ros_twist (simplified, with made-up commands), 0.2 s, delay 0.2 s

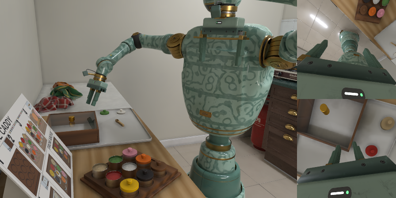R 408 -526 939, 45 2 -89, 4 -100 0, 36. L 357 152 1222, -1 -1 -100, 0 -100 1, 110. Base. Camera 1019 510 1296, -68 -68 -27, -71 70 2

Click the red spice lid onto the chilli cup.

right_twist: {linear: {x: -0.059, y: -0.148, z: -0.121}, angular: {x: 0.03, y: 0.06, z: -0.25}}
right_gripper: {position: 0.036}
left_twist: {linear: {x: 0.000, y: 0.000, z: 0.000}, angular: {x: 0.00, y: 0.00, z: 0.00}}
left_gripper: {position: 0.110}
cmd_vel: {linear: {x: 0.000, y: 0.000}, angular: {z: 0.00}}
